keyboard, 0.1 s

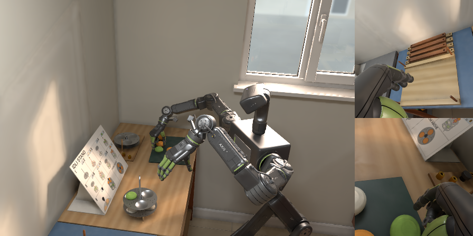R -81 1145 1873, 12 98 -13, -77 0 -64, 44, tips 15 6 124, 15 87 126, 6 44 74, -10 40 66, -21 39 60. L 16 771 1080, 0 100 0, 94 0 33, 96, tips 15 12 123, 21 -106 124, 4 -106 125, -13 -107 122, -28 -104 102. Base. Camera 1194, 1 45 89, 100 -3 0

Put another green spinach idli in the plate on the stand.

R> f7 x6
